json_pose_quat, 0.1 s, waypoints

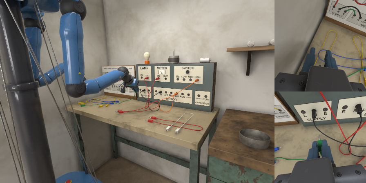R 521 -222 138, 74 9 -67, 12 -99 -1, 12. L 431 294 189, 66 16 -73, 23 -97 0, 26. Base. Camera -368 -896 373, 78 59 -22, 59 -80 -5
{"right": {"position": [0.521, -0.222, 0.138], "rotation": [0.028, -0.912, -0.054, -0.406], "gripper": 0.012}, "left": {"position": [0.431, 0.294, 0.189], "rotation": [0.043, -0.925, -0.109, -0.362], "gripper": 0.026}, "base": [0.000, 0.000, 0.000]}

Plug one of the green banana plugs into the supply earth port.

{"right": {"position": [0.600, -0.236, 0.125], "rotation": [0.002, -0.913, 0.003, -0.408], "gripper": 0.000}, "left": {"position": [0.432, 0.294, 0.189]}}
